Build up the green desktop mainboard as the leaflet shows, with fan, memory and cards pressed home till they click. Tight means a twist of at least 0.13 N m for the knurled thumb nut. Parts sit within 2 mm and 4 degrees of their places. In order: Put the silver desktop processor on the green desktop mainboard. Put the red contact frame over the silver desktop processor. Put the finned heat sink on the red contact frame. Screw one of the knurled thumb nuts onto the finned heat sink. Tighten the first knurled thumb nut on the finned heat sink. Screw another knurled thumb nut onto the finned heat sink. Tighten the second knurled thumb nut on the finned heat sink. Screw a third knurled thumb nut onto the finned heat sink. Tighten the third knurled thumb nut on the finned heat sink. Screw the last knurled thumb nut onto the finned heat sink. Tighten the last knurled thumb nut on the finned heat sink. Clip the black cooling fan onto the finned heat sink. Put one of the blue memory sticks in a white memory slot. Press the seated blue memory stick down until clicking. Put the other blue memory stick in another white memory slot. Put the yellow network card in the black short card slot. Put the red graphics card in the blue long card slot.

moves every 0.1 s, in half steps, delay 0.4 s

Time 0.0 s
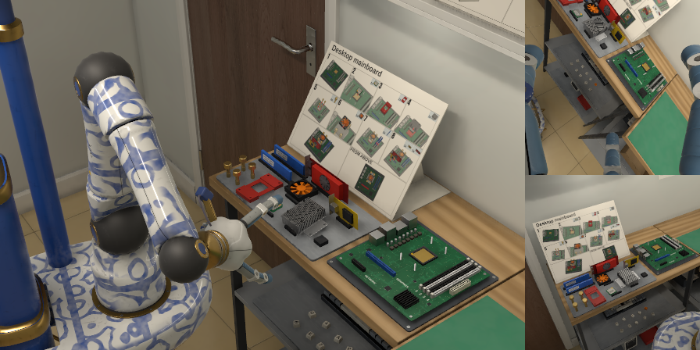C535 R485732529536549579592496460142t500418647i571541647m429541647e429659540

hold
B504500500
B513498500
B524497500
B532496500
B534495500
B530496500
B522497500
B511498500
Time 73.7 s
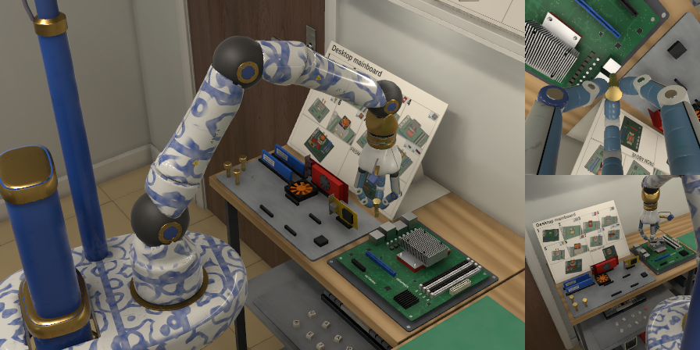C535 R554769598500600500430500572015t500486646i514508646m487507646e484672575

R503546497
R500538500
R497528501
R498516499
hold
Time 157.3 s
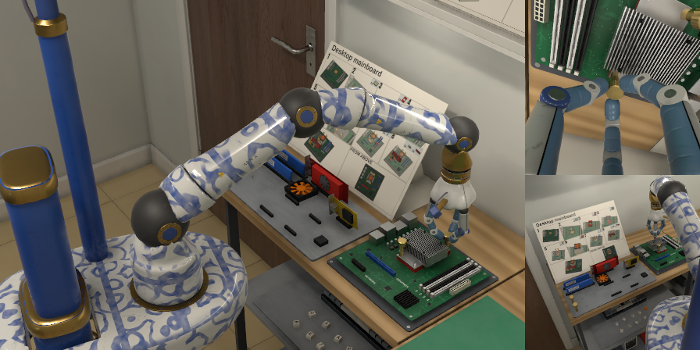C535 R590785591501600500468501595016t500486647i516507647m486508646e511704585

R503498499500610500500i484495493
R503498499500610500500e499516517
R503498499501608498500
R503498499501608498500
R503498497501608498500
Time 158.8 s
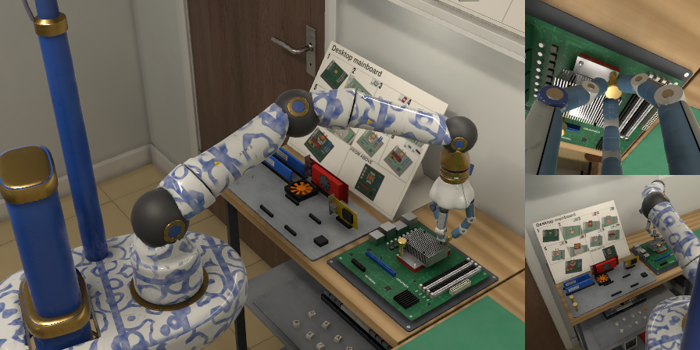C535 R589786592500600500538500407015t500485646i515506647m486506646e509712597

R500496496500610500500i485498493
R500496496500608500500
R500496496500600500500i484499493m511493494
R500496496500564500500
R499496497500524500500
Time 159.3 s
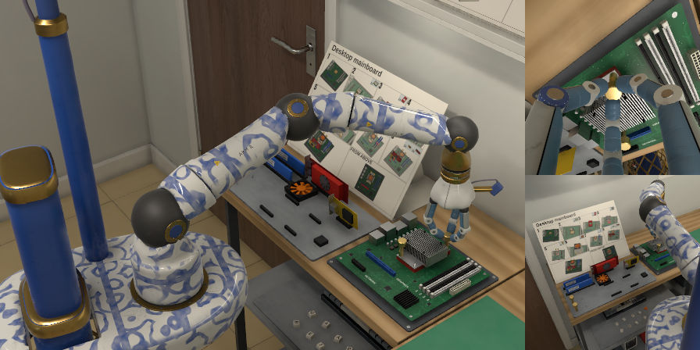C535 R590786592501600500440501420014t500486646i514505646m486509646e509715600

R499496497t501508496i483500493m510491494
hold
Rt500506497i489497495m508493496
R496496498500496500500t500502499i496500498m503498498
R495494498500486500500t500499500i501500500m500501500e499502506
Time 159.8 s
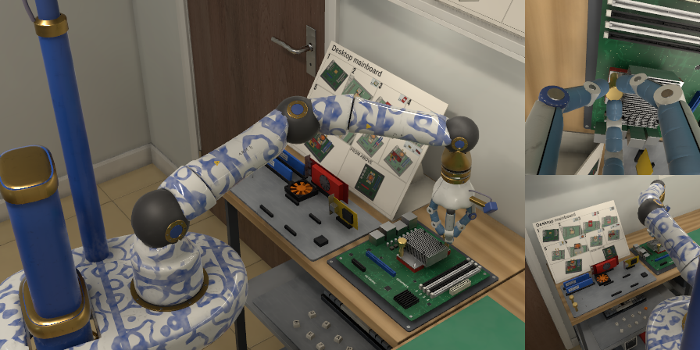C535 R590786592501600500403501477014t500487646i514505647m486510646e509717601

R496494498500452500500t500499500i501501500m499501500
R496498500500416500500t500499499i502501500m499502500
R497500501500400500500t500499499i503502500m498502500
R497500501498398499500m499501500
R498500499498398499500m501500500e500492496
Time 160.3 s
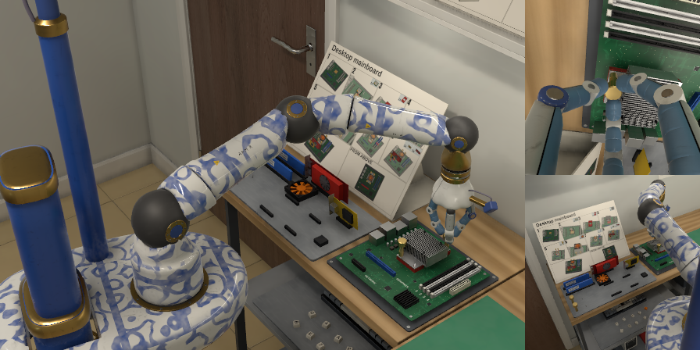C535 R590785592501600500404501473017t500485646i515505647m485510647e509717601

R499500497499396502500m501499500
R501500498499396502500
R499498497500398500500
R498498499500398500500
R500500500500398500500t500502499e499490493
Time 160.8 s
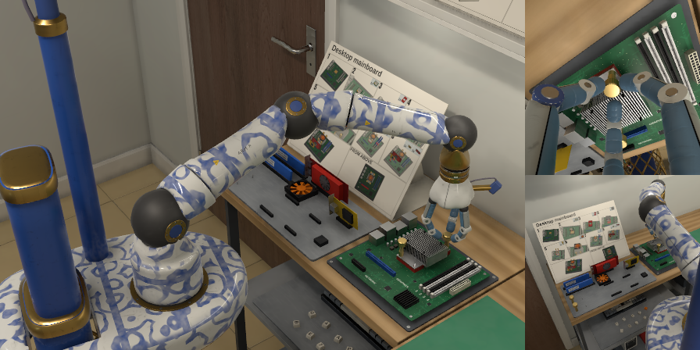C535 R589785592501600500461500408022t500482646i518507647m484512647e508714600

R501500498500398500500
R498500499500396500500
R501500498500396500500
R501498498500398500500e502494490
R500500500500398500500
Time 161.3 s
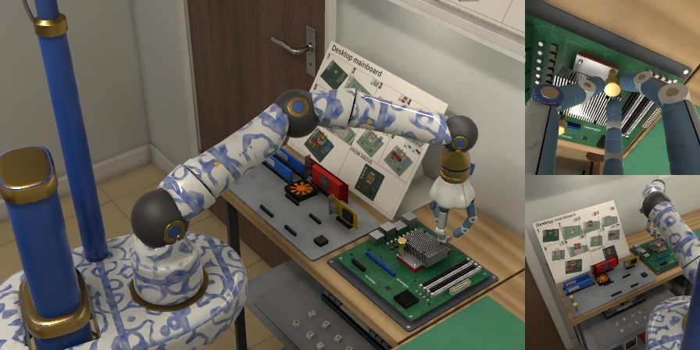C535 R589785591500600500554500416022t500482646i518507647m484511647e509711597

R499500502500404500500
R501502498500442500500t500500501
R500506500500480500500t500498501i500501500
hold
hold
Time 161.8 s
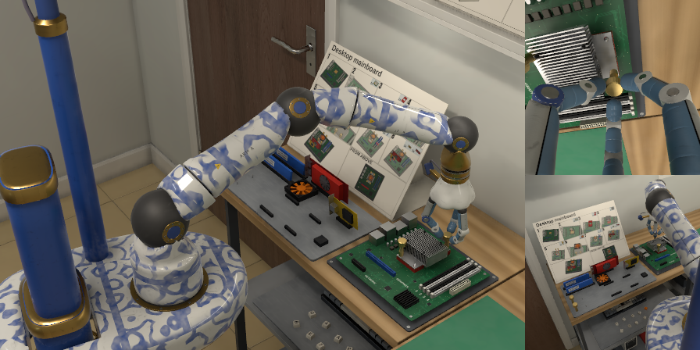C535 R589785591500600500600500498021t500484645i519508647m484511647e509708593

Rt500499500i499501500m499499500
Rt500499500
Rt500502500i496500500m502497500
R502500501t500504501i494498500m504497500
R501500503500502500500m504497500
